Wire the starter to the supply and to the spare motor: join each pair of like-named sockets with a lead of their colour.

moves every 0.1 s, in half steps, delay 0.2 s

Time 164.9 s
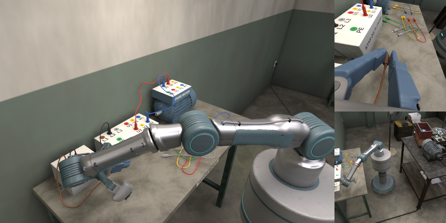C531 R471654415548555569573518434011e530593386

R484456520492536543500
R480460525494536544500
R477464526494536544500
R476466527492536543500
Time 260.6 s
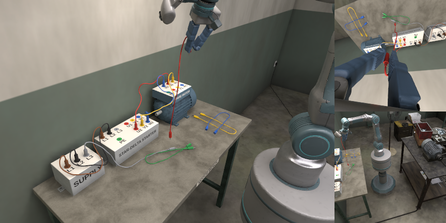C531 R527554453483594531407495464012e626506403

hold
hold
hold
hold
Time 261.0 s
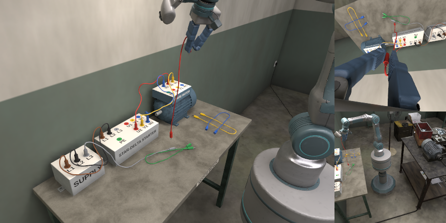C531 R527554453483594531407495464012e626506403

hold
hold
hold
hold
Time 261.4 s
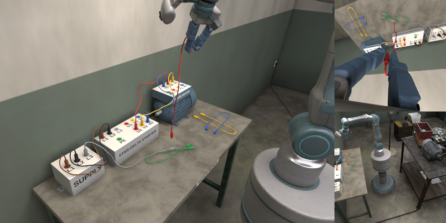C531 R527554453483594531407495464012e626506403

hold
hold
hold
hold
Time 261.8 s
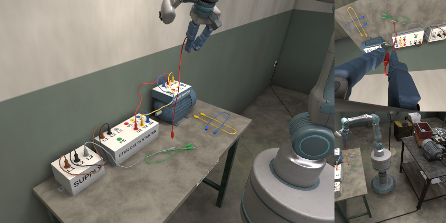C531 R527554453483594531407495464012e626506403

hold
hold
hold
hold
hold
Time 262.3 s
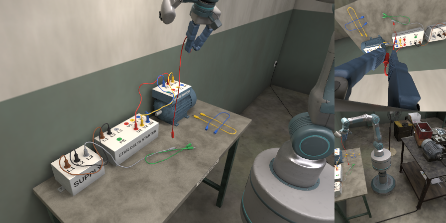C531 R527554453483594531407495464012e626506403

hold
R525506506
R549516514
R561520518
R560520519
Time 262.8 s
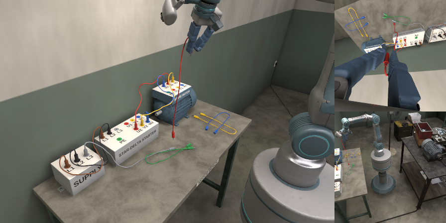C531 R529556454483594530407495464012e627506403

R557518520
R556514517
R557506516
R556502517
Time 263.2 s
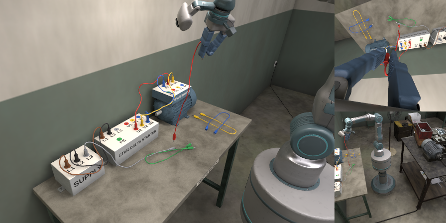C531 R542560459483594530407494464012e636506399

R557520520
R558542518
R556542517
R555528516
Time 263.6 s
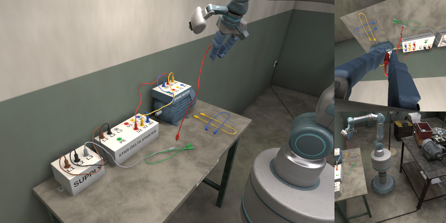C531 R553564463483594530407494464012e643507393

R542516512
R525512503
R501522484500498497500
R484540464496492495500
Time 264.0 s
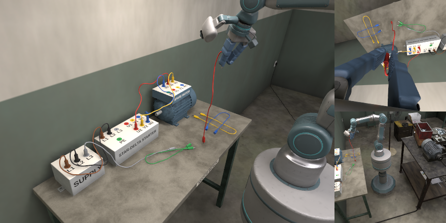C531 R563570466483594530407494464012e648508388

R468564444492482490500
R459582430490474486500
R453590428490472483500
R447592436488472482500
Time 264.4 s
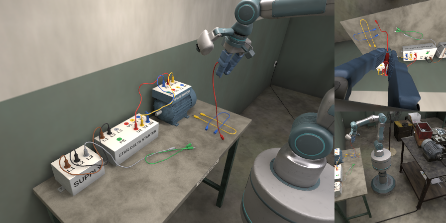C531 R559581457486596526410499456012e648508390

R440596453487476481500
R434594479488482482500
R430580520492492490500
R430562559495502497500
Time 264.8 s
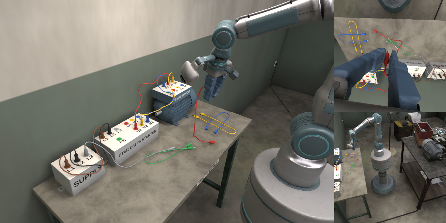C531 R547602446496599516420507440012e634506400

R442538591499512504500
R452518611505516511500
R463502620507516515500
R468494624509516516500
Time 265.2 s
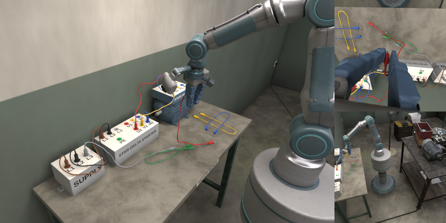C531 R533614460499599513419507442012e611508411

R468488626510516517500
R472486627511516515500
R477486628512514514500
R479486629514514515500
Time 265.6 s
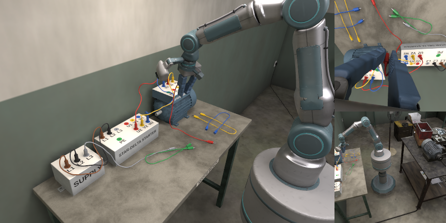C531 R525613485491598519412501452012e602512421

R480490630512514514500
R484498625511512512500
R488514601509510508500
R492526570
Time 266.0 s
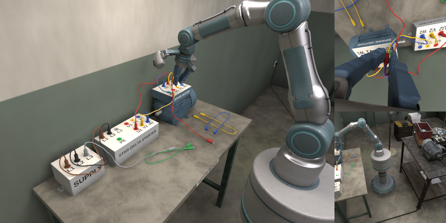C531 R520612512484595527408496461012e596517432

R498526538503504502500
R501520516
R503508502
R503502500
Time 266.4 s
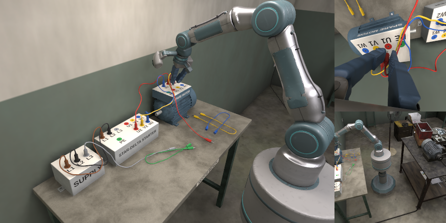C531 R518618525483594530407494464012e591522442

hold
hold
hold
hold
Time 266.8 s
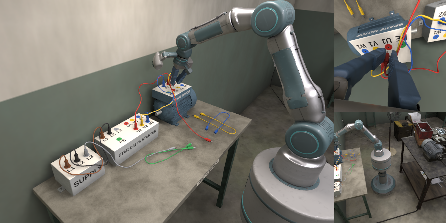C531 R519619525483594530407494464012e591523442

hold
hold
hold
R501504498502500501500
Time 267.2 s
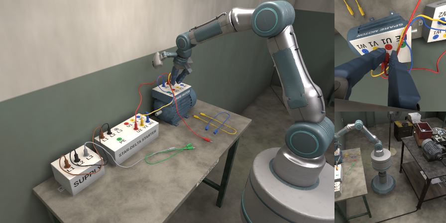C531 R519619525483594530407494464012e591523442

R500512497
R501514496502500501500
R502512497
R501508498
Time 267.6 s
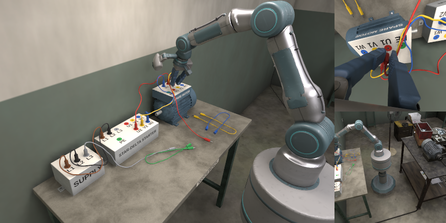C531 R518621525482593531407494464012e591523442

R503508500
R503508500
R503510500
R501512498
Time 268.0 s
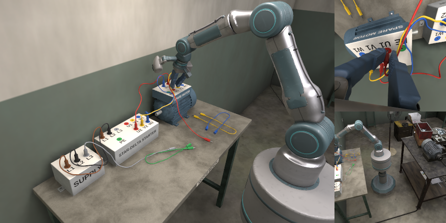C531 R518624525482593531407494464012e590523443

R502514497
R502518497
R502520497
R502526497
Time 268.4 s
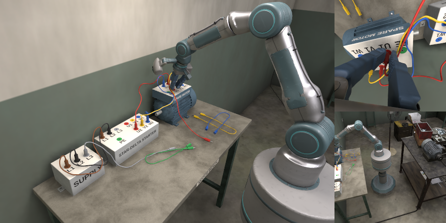C531 R518626525482593532407494464012e589524443

R503532495
R505526496
R505524496
R505514496
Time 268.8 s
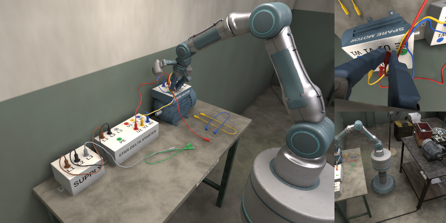C531 R518627525481592533407494464012e589524444

R504504498
R504498498
R504496498
R503494500
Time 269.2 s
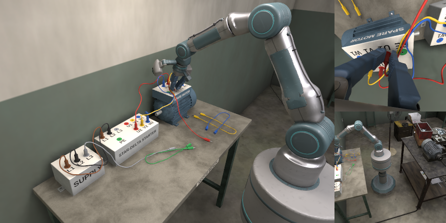C531 R518627525482593532407494464012e589524444

hold
hold
R503494500500500500510
R503494500500500500506
hold
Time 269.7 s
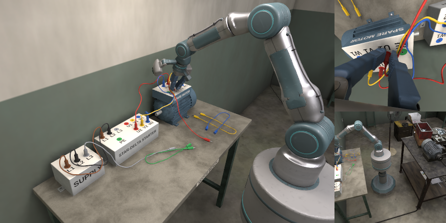C531 R518627525482593531407494464012e589524444

hold
R504498498
hold
R504496498
R502492497
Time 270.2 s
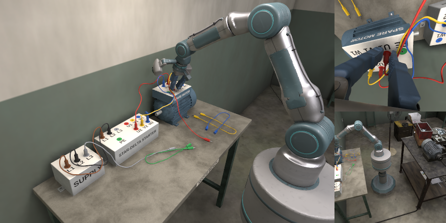C531 R518627525482593531407494464019e589524444

R502480494
R503464492
R507448490
R508434489
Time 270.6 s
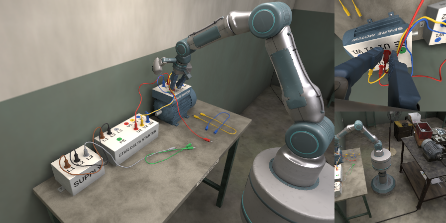C531 R518624524482593531407494464019e590524443

R509436477500498500500
R506450460500496497500
R504472435498488486500
R502492409492474470500
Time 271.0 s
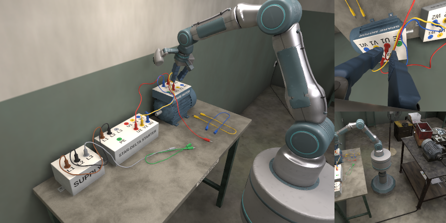C531 R519612520482593531407494464019e594520438

R502506399490466459508
R502516406489462456500
R503520415489462456500
R504524420488462458500
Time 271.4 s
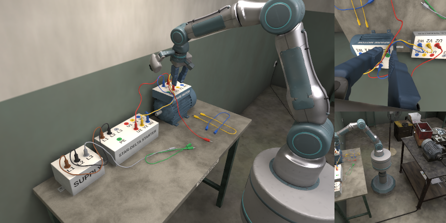C531 R519611502499597524417512446025e593518432

R505526426486462456500
R505530433488462455500
R505532437489464456500
R505536440488464458500
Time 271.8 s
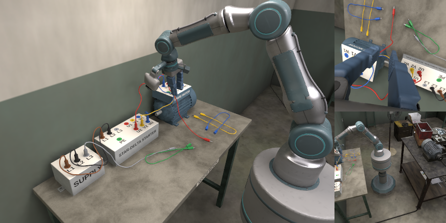C531 R520616486524595519442529424027e583521429

R507538444488464458500
R508542450488462458500
R505544455489462456500
R504548459489464456500
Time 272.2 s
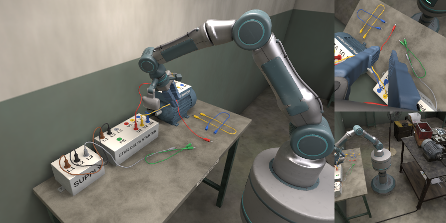C531 R520624474547585521477536410027e571529427

R505554465490464459500
R506558470490462459500
R506562475488462458500
R505568479489464456500
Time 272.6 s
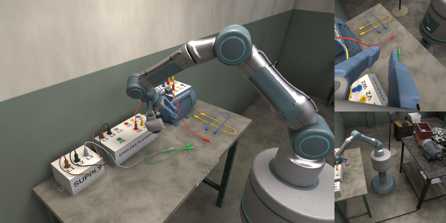C531 R520636465565569531514530405027e557540424

R506576485491464457500
R505584489490462459500
R503582492491466464500
R502576497494476474500
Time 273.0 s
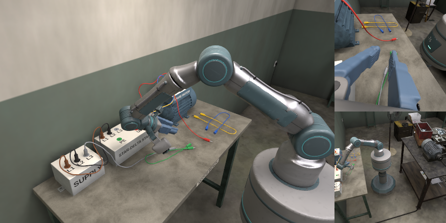C531 R521651461574549546547512412027e545555419

R503560500496486485500
R504538501
R503518500
hold
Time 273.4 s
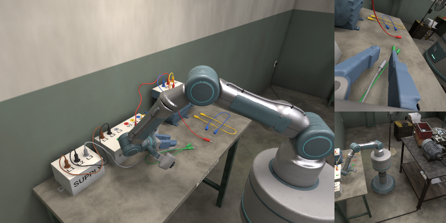C531 R520667461574538555561498420027e536571416

hold
hold
hold
hold
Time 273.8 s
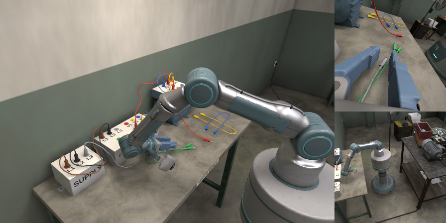C531 R520668461574539555561498420027e535572416

R503512502500498500500
R503526502500496500500
R504526501
R503518500
R503514500
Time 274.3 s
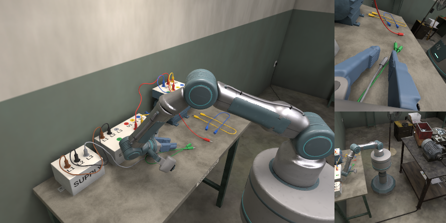C531 R521671461573539556562498421027e535574416

R503510500
hold
hold
hold
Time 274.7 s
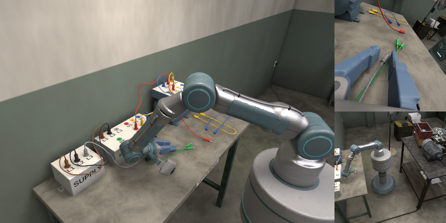C531 R521674461573539557562498421027e534577416

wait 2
R506502495499500502512
R511498491
R514498488
R512498489
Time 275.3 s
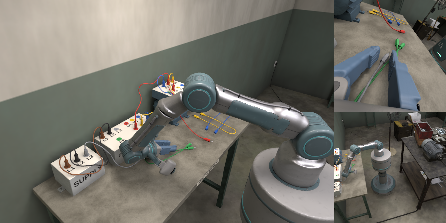C531 R521674461573538557562499422027e534577416

hold
R507498497
R504490498
R503484500500500500489
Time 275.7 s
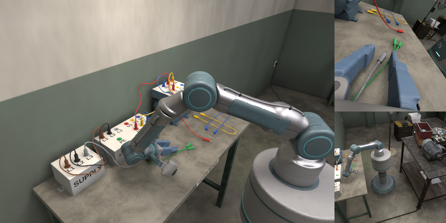C531 R522674459573539557562499422039e534575415

R497486508
R493492514
R494498513
R498504503
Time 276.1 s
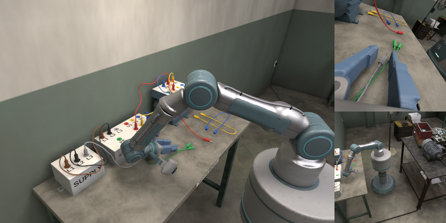C531 R521672460573539557562498422028e535574415

R501508498
R504510498
R503508500
R503506500
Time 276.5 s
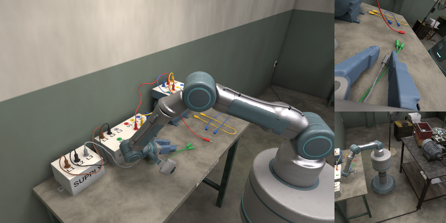C531 R521674461573539557562498422028e534576416

hold
hold
hold
hold
hold
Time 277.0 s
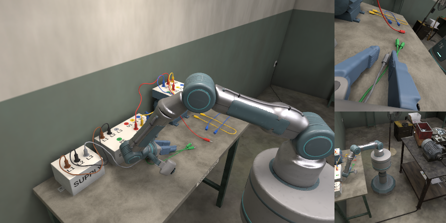C531 R521674461573538557562498422028e534577416

R505500496499500502511
R510498492
R512498489
R514498488
hold
R505498496
